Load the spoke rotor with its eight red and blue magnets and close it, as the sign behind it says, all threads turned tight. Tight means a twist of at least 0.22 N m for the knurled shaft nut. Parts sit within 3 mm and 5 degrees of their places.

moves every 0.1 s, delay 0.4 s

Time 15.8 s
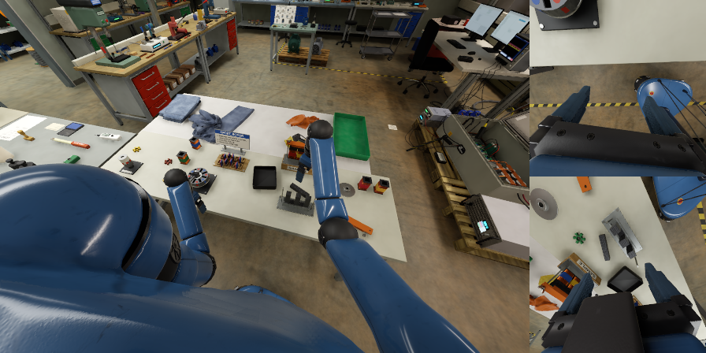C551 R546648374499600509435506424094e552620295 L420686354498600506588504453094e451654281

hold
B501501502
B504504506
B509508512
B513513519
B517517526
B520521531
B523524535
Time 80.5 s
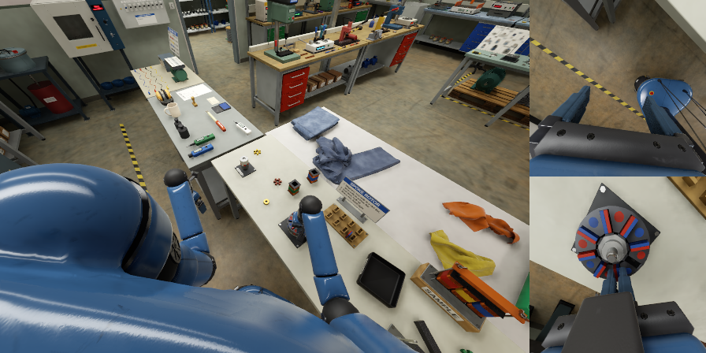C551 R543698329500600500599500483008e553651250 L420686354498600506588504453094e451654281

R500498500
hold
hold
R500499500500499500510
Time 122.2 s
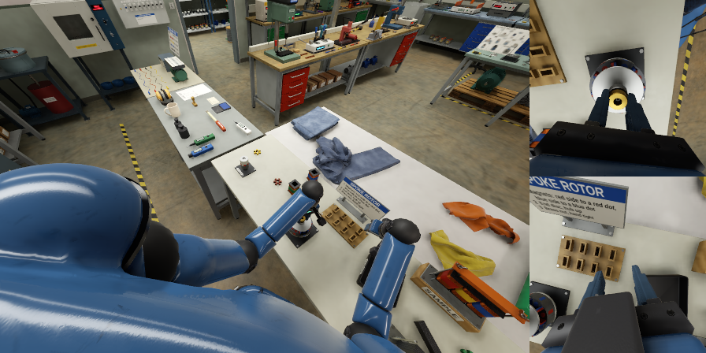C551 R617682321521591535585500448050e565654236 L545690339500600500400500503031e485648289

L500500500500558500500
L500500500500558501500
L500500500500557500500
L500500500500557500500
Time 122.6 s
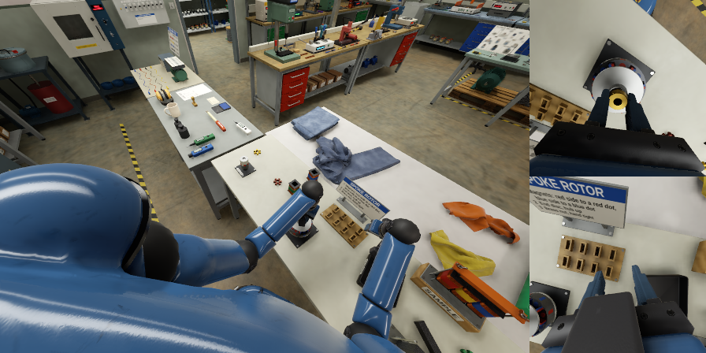C551 R617682321521591535585500448050e565654236 L544690339500600500429500571031e485648289

L500500500500558500500
L500500500500558500500
L500500500500558500500
L500500500500557500500
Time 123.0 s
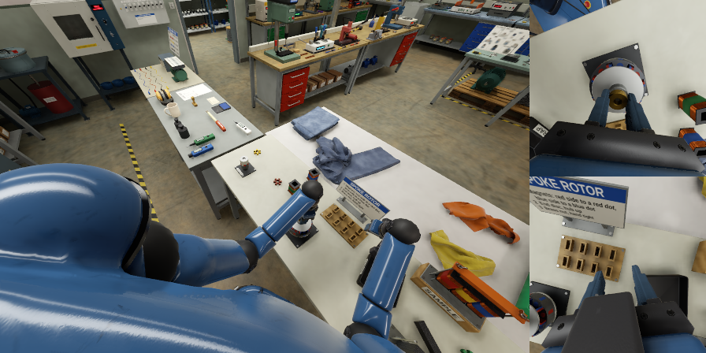C551 R617682321521591535585500448050e565654236 L544690339500600500520500598031e485648289

L500500500500557500500
L500500500500558500500
L500500500500558500500
L500500500500556500500
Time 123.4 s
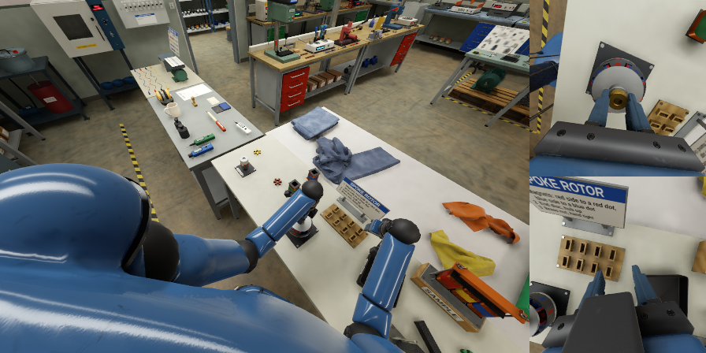C551 R617682321521591535585500448050e565654236 L544690339500600500582500557031e485648289

L500500500500553500500
L500500500500539500500
L500500500500523500500
L500500500500511500500
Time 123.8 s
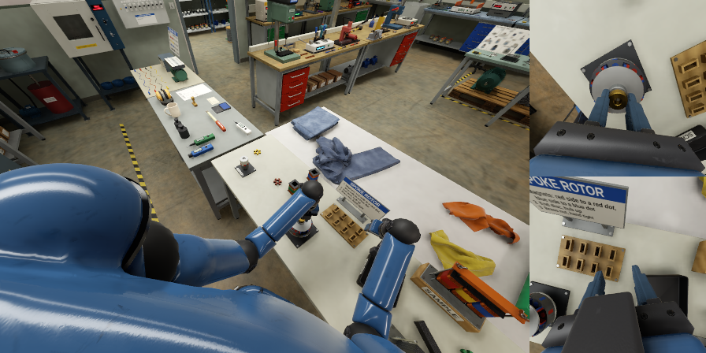C551 R617682321521591535585500448050e565654236 L544690339500600500597500474031e485648289

hold
hold
L500500500500500500510
L500500500500500500508
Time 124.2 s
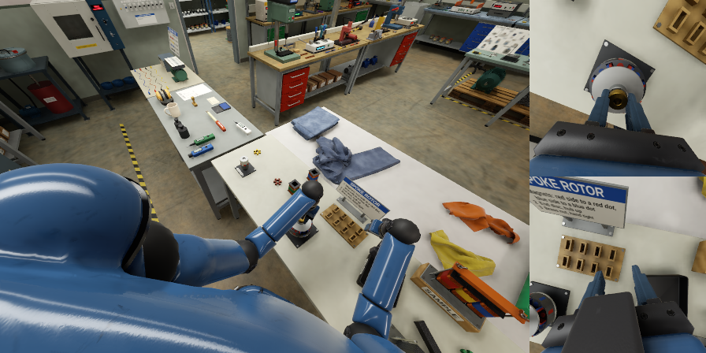C551 R617682321521591535585500448050e565654236 L544690339500600500578500438031e485648289

hold
hold
hold
hold
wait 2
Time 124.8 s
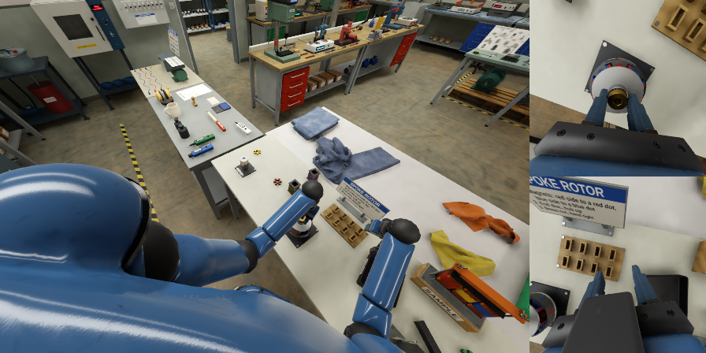C551 R617682321521591535585500448050e565654236 L544690339500600500578500437039e485648289

L500499499500499500500
L500499499500493500500
L499500500500484500500
L499500500500468500500
L500500500500453500500
L500500500500445500500
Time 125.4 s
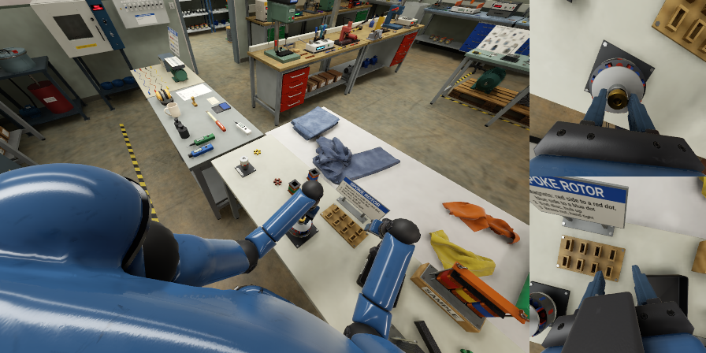C551 R617682321521591535585500448050e565654236 L545690339500600500581500441039e485648289

L500499500500443500500
L500499500500442500500
L500500500500443500500
L500500500500443500500
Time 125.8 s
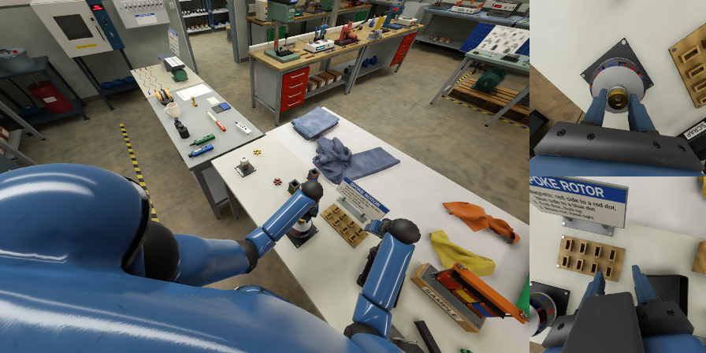C551 R617682321521591535585500448050e565654236 L544690339500600500600500501039e485648289

L500500500500442500500
L500500500500442500500
L500500499500443500500
L500499499500443500500
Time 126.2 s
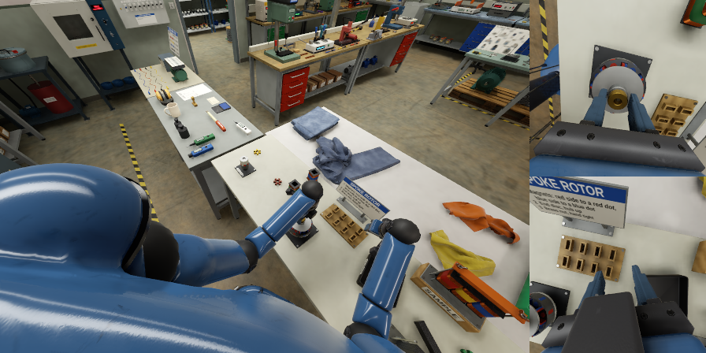C551 R617682321521591535585500448050e565654236 L544690339500600500555500584039e485648289

L500499500500442500500
L500500500500443500500
L500500500500443500500
L500500500500442500500
